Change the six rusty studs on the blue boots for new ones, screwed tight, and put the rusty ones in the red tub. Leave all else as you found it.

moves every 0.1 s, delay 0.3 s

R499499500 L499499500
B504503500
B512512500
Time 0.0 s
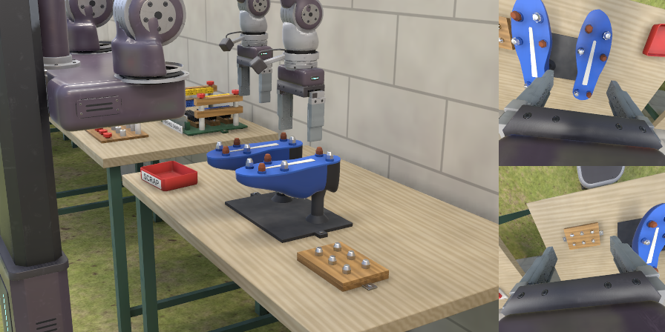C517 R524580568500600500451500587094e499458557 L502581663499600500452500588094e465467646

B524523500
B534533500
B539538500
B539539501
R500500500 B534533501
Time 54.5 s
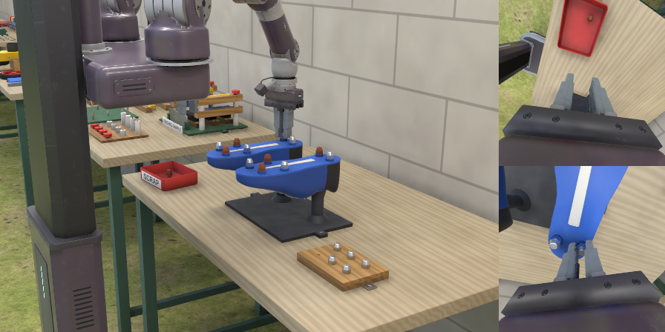C517 R522613688500600500426500567016e500509640 L455602715499600500573500568030e443480691

R500499499500561501500
R500499499500561501500
R500499499500561500500
R500499499500561500500
R500499499500561500500
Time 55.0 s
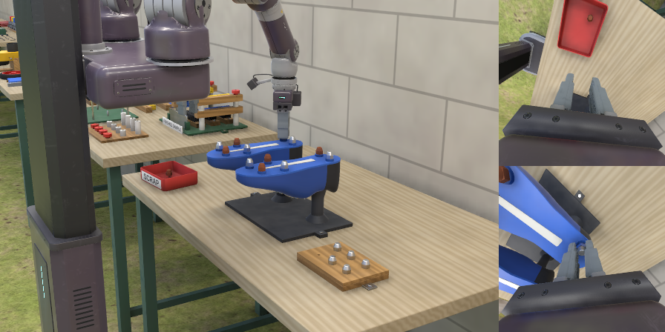C517 R522613688500600500525500597016e500509640 L455602715499600500573500568030e443480691

R500499499500561500500
R500499499500557500500
R500499499500537500500
R500499499500515500500
hold
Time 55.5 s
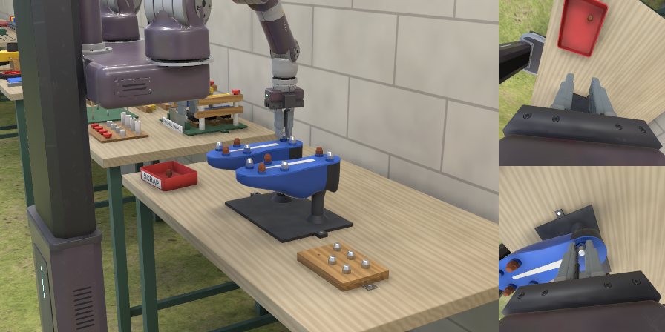C517 R522613688500600500598500522016e500509640 L455602715499600500573500568030e443480691

hold
R500499499500499500510
R500499499500499500509
R499499498
hold
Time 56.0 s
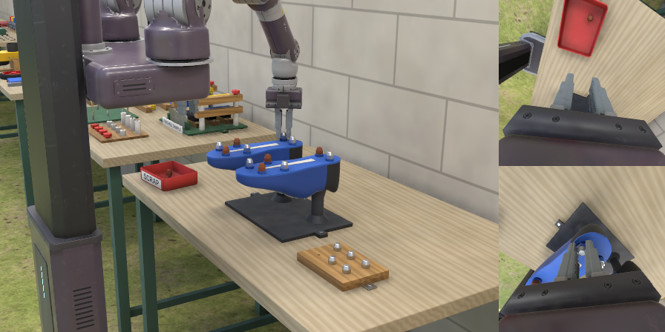C517 R522613688500600500599500488016e500509640 L455602715499600500573500568030e443480691

R499499498500496500500
R500499498500476500500
R500499498500454500500
R500499498500442500500
R499499499500439500500
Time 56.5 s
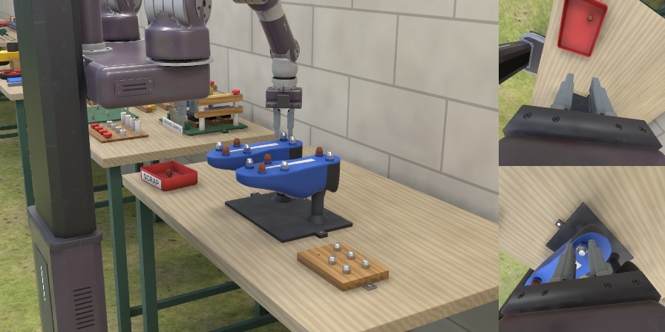C517 R522613688500600500600500491025e500509640 L455602715499600500573501568030e443480691

R499499499501439500500
R499499498501439500500
R500499498500439500500
R500499499500439500500
R500499499501440500500
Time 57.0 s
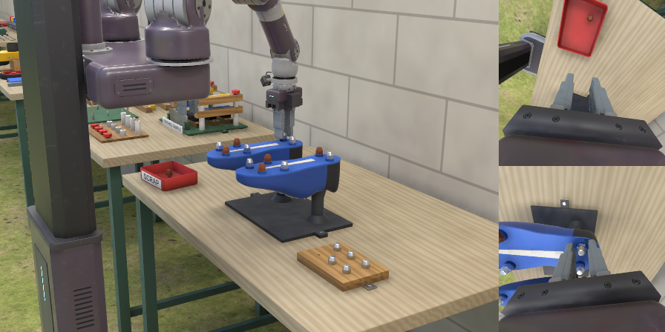C517 R522613688500600500564500576025e500509640 L455602715499600500573501568030e443480691

R499499498501440500500
R499499498500439500500
R500498499500439500500
R500499499501439500500
R500499498501439500500
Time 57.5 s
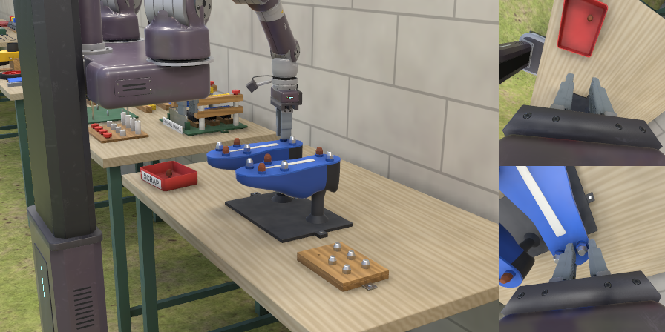C517 R522613688500600500462500593025e500509640 L455602715499600500573501568030e443480691

R499499498500439499500
R500498499500439499500
R499499499500440500500
R499499498501440500500
R500499498501439500500
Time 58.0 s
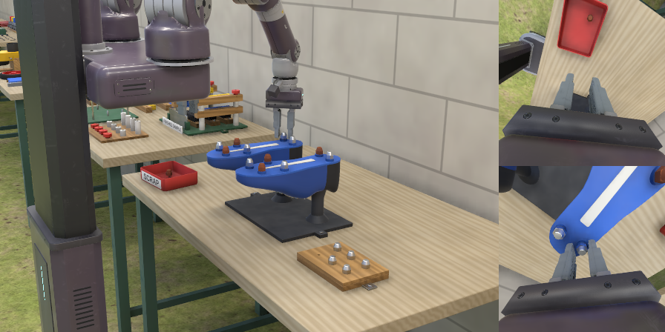C517 R522613688500600500400500509025e500509640 L455602715499600500573501568030e443480691

R500499499501439500500
R500499499500439499500
R499499498500439499500
R499499498500439500500
R499499499501444500475
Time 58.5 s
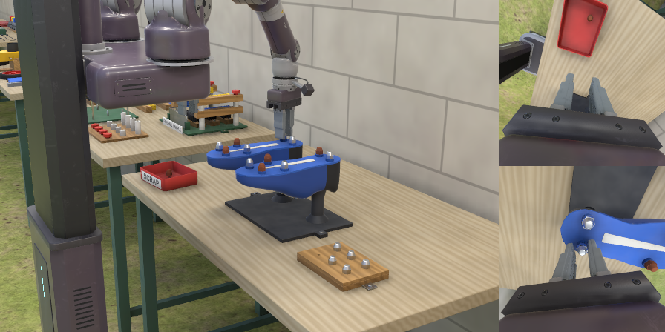C517 R522613688500600500446500416025e500509640 L455602715499600500573501568030e443480691

R500499499501464500500
hold
R500499499500498500500
R500499499500504500500
R500499499500524500500
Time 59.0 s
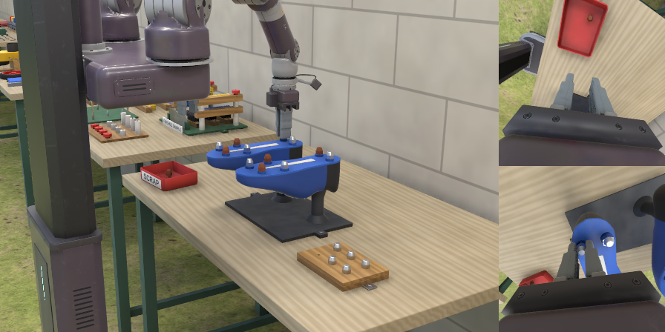C517 R522613688500600500538500407016e500509640 L455602715499600500573500568030e443480691

R500499499500546500500
R500499499500558500500
R500499499500561500500
R500499499500561500500
R500499499500561500500
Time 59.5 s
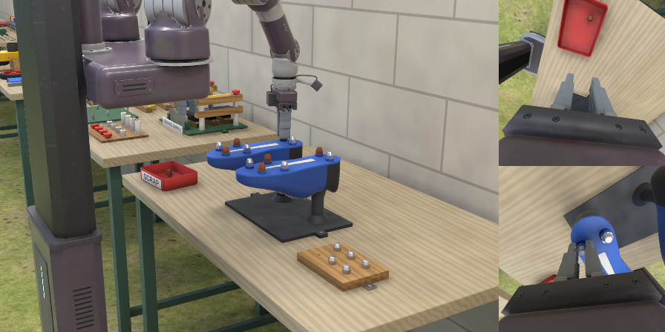C517 R522613688500600500508500400016e500510640 L455602715499600500573500568030e443480691

R500499499500561500500
R500499499500561500500
R500499499500560500500
R500499499500560501500
R500499499500561501500
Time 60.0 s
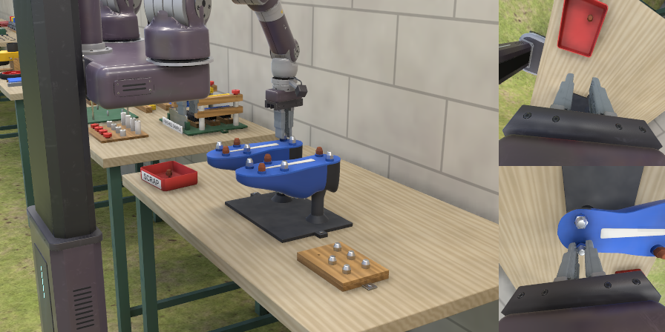C517 R522613688500600500415500447016e500509640 L455602715499600500573500568030e443480691

R500499499500561501500
R500499499500561500500
R500499499500561500500
R500499499500560501500
R500499499500560501500
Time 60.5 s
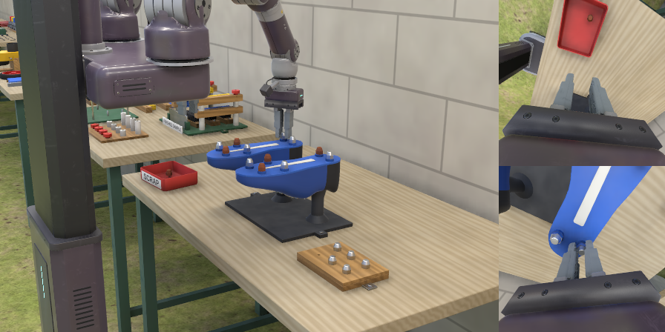C517 R522613688500600500414500551016e500509640 L455602715499600500573500568030e443480691

R500498499500561500500
R500498499500561500500
R500498499500561500500
R500498499500561500500
R500498499500561500500
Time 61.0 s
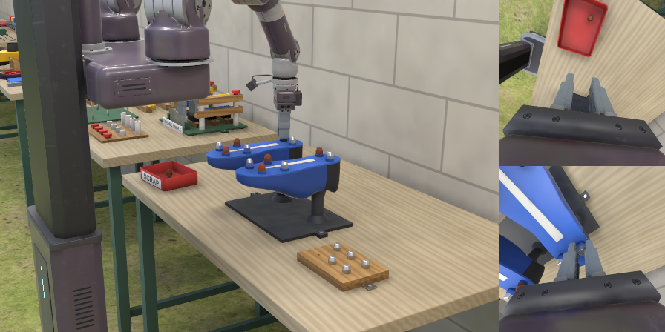C517 R522613688500600500505500600016e500510640 L455602715499600500573500568030e443480691

R500498499500561500500
R500498499500560500500
R500498499499556500500
R500498499500537500500
R500498499500515500500
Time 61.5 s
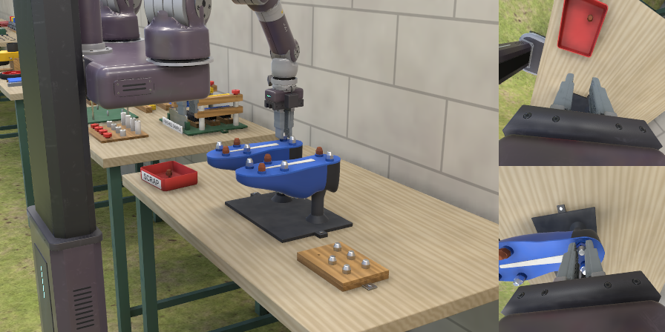C517 R522613688500600500591500541016e500509640 L455602715499600500573500568030e443480691

hold
hold
R500498499500499500510
R500498499500499500509
hold
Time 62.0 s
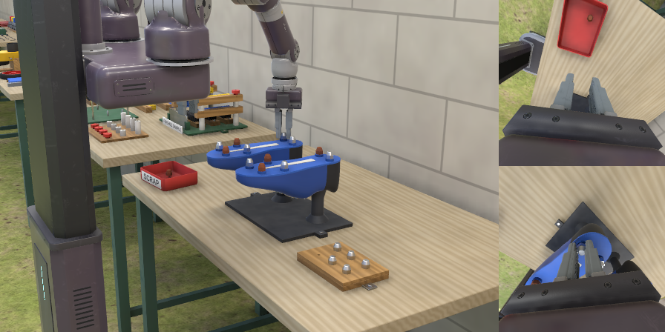C517 R522613688500600500599500488016e500510640 L455602715499600500573501568030e443480691

hold
R499500498500496500500
R499499498501476500500
R499499498501454500500
R499499498500442500500
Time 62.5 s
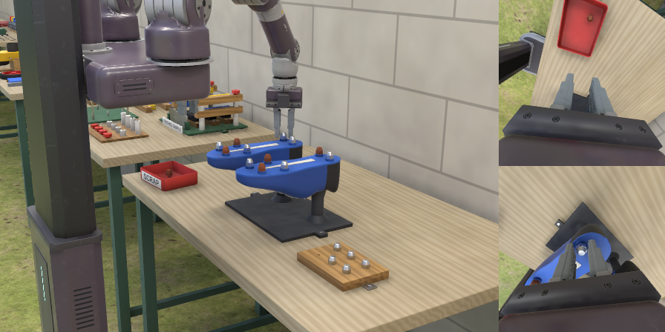C517 R523613688500600500599500489025e500510640 L455602715499600500573501568030e443480691

R499500498500439500500
R500499499500439500500
R500499499501440500500
R500499499501440500500
R500499498500439500500
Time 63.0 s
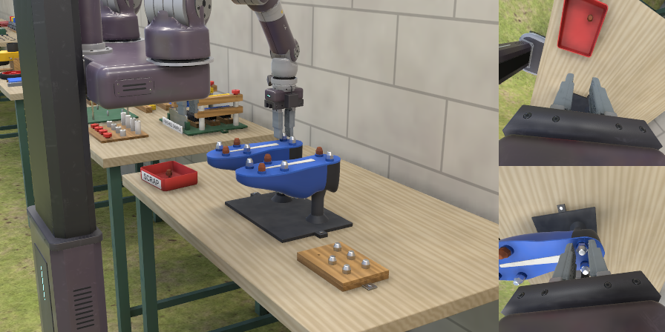C517 R522613688500600500579500561025e500510640 L455602715499600500573501568030e443480691

R500499498500439500500
R499499499500439500500
R499498499501440500500
R499498499501439500500
R500499498501439500500
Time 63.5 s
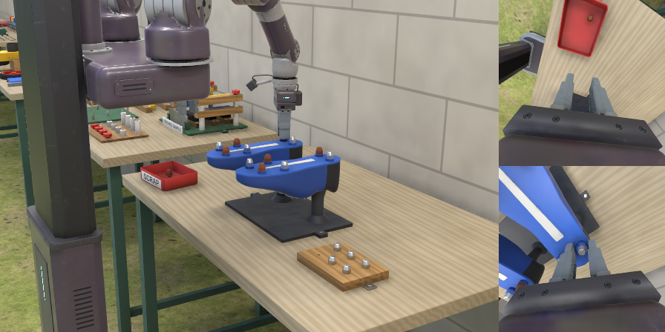C517 R523613688500600500483500598025e500510640 L455602715499600500573501568030e443480691

R500500498500439499500
R500499498500440499500
R499499499500440500500
R499499499500439500500
R500499499501439500500
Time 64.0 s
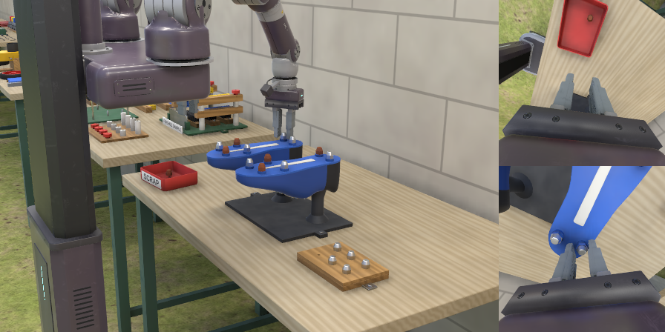C517 R523613688500600500405500530025e500510640 L455602715499600500573501568030e443480691

R500498498501439500500
R500499498501440500500
R499499498500439499500
R499499499500439499500
R499499499501439500500
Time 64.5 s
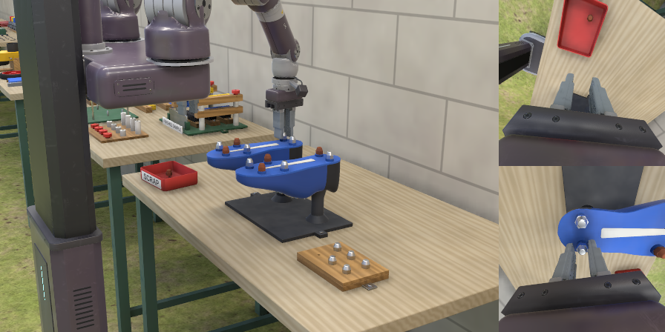C517 R522613688500600500429500430025e500510640 L455602715499600500573501568030e443480691

R500499499501444500475
R500499498500463500500
R500499499500485500500
Re501495503
R500499499501504500500
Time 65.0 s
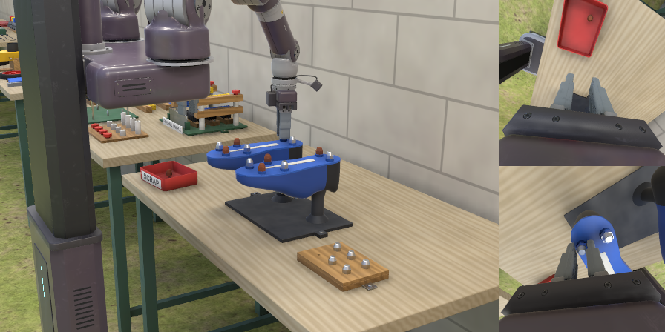C517 R522613688500600500527500404016e500510640 L455602715499600500573500568030e443480691

R500499499500525500500
R500499499500548500500
R500499499500559500500
R500499499500562500500
R500498499500561500500
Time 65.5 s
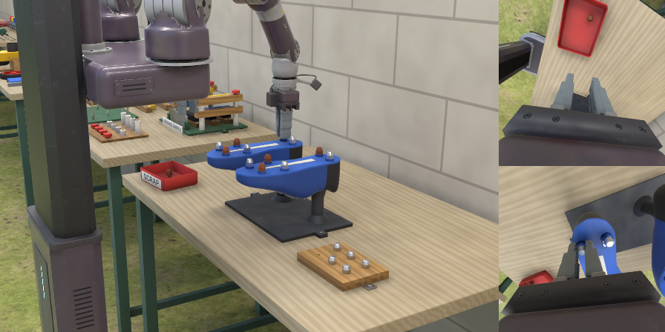C517 R522613688500600500527500404016e500509640 L455602715499600500573500568030e443480691

R500498499499562500500
R500498499499562500500
R500498499500562500500
R500498499500562500500
R500498499500562500500
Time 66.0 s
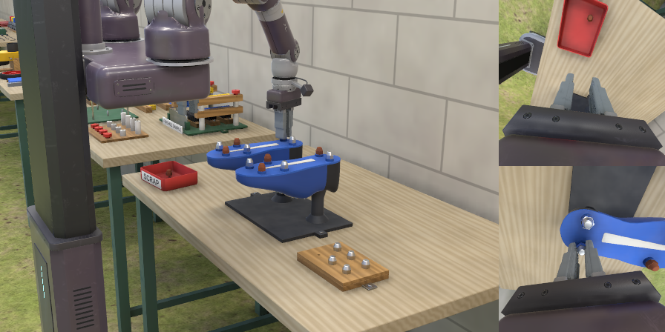C517 R522613688500600500428500431016e500509640 L455602715499600500573501568030e443480691

R500498499500562500500
R500498499500562500500
R500498499500562500500
R500498499500562500500
R500498499500562500500
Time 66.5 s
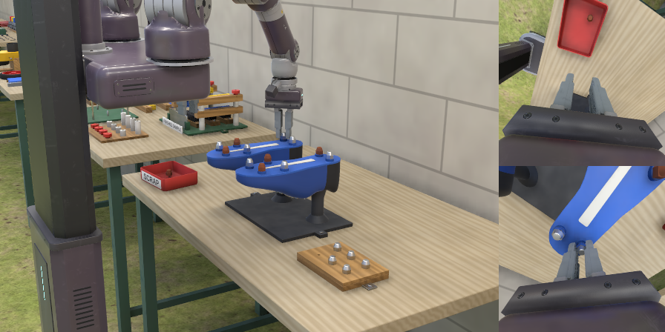C517 R522613688500600500406500534016e500509640 L455602715499600500573501568030e443480691

R499498499500559500500
R499498499500546500500
R499498499500531500500
R499498499500524500500
R500498499500522500500
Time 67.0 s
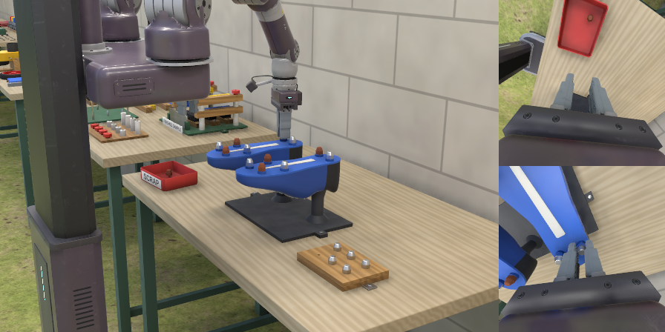C517 R522613688501600500488500599016e500509640 L455602715499600500573501568030e443480691

R500498499501522500500
R500498499501521500500
R499498499500517500500
R500499499500494500500
hold
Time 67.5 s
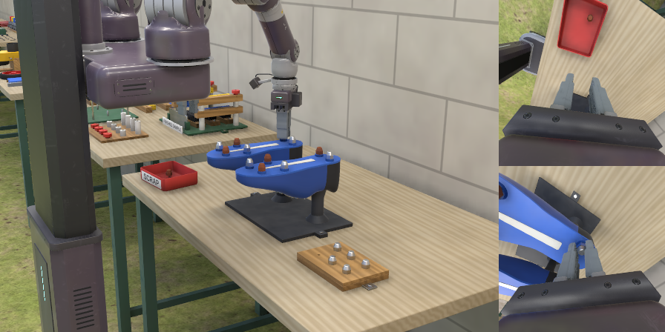C517 R522613688501600500534500594016e500509640 L455602715499600500573501568030e443480691

hold
hold
hold
R500499499500500500511
hold
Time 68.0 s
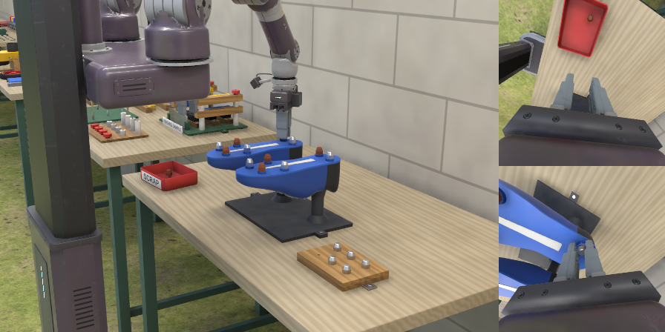C517 R522613688500600500535500594016e500509640 L455602715499600500573500568030e443480692

hold
R499500497
R499496497
R499487498
R501478492501498500500 L502499496500503500500
R505473477500494500500 L507499490500511500500
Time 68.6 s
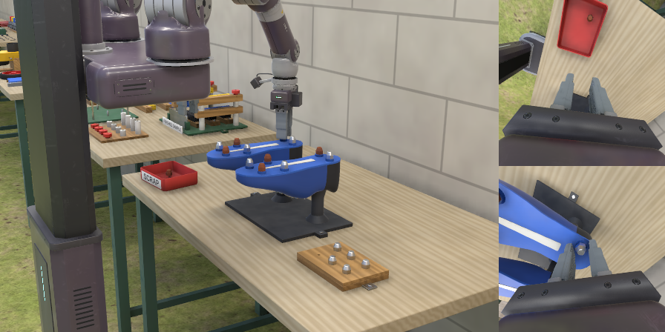C517 R523613688500600500536500593027e500510640 L455602716499600500573501568030e443480691

R510475461500491500503 L515499480500517500500
R514483447500489500500 L526499468500519500500
R516492439500489500500 L534499459500519500500
R516497436499488500500 L538499454500519500500
R516499437499488500500 L540499452500519499500
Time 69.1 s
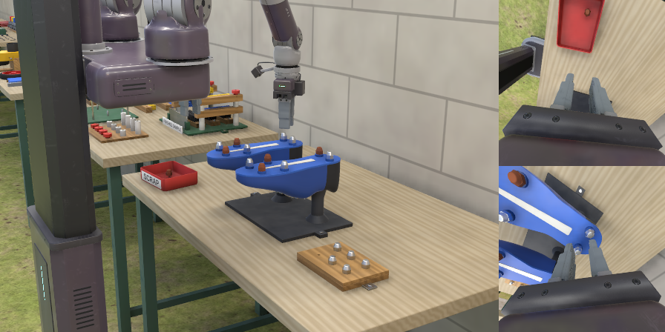C517 R524604680501600500529499596030e502496636 L458602712499600500582501558030e445480690

R516500437499488500500 L540499451499519499500
R516500437499489500500 L538500453499519499500
R515500437499489500500 L534500457499519499500
R515501437499488500500 L528499465499518499500
R515503437499488499500 L520499475499515499500
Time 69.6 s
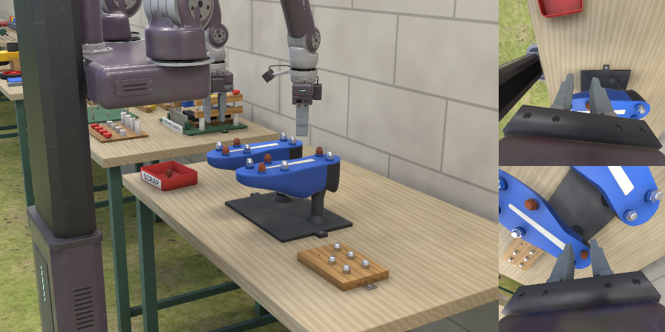C517 R534602646500600501506499600030e512482618 L479602687498600501597501524030e460479673

R515507438499488499500 L512499485499510499500
R515515440499488500500 L505499493499505500500
R514524445499488500500
R512535451499489499500
R510544459499489499500
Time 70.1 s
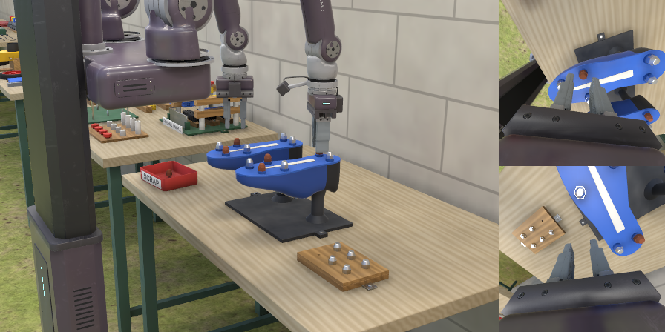C517 R541603617500600501488499599030e520480604 L490602674499600501600501499030e465480666

R507553469499488499500
R505555479499488499500
R502552488500488499500
R500542495500489499500
R500530498500491499500
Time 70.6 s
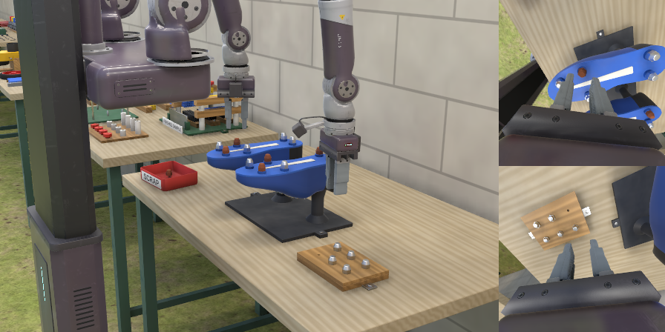C517 R547623595499600500467499595030e533496590 L491602674499600501600501498030e465480666

R499518499500494499500
hold
R499501500
hold
hold
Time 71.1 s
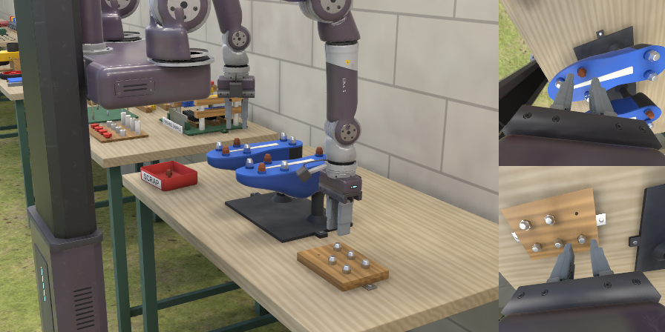C517 R548642591500600500452500588030e536515588 L491602674499600501600501498030e465480666

hold
hold
R499499501 L498500502
Le497501501
hold
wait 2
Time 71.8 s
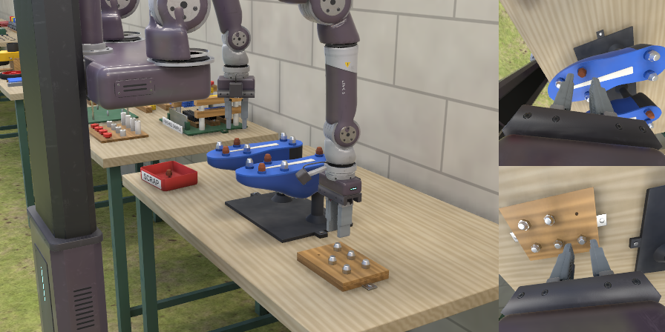C517 R548643592500600500451500587030e536516588 L491602674499600501600501498030e465480666

R499506500 L499506499
R499512499 L499513499
R499516499500499501500 L499518499
R500516499 L499518499500500499500
R499514499500500500500 L499515499
